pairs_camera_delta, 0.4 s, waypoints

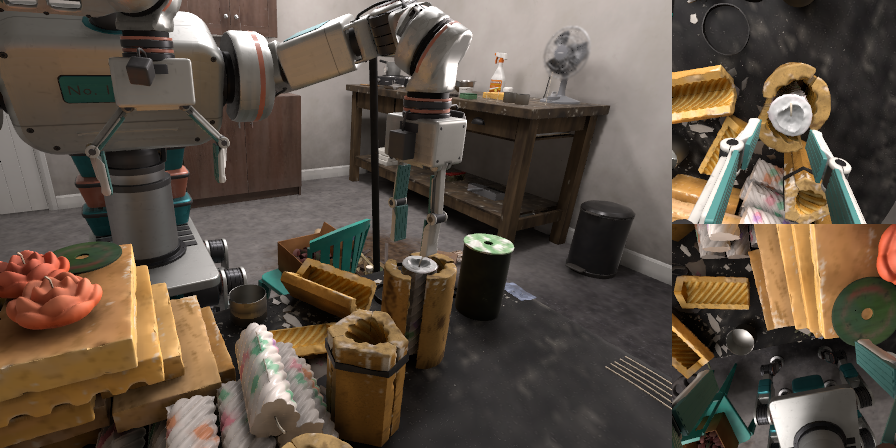R -252 -55 609, -2 93 38, -89 16 -44, 144. L 119 18 624, -2 93 37, 56 32 -77, 54. Camera 1071, 2 -93 -38

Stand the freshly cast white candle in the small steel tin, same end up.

R: position x=+0 y=+0 z=+0 grip=+1 | L: position x=+23 y=-9 z=+8 rotation rx=+0.4 ry=-16.3 rz=-6.6 grip=-13
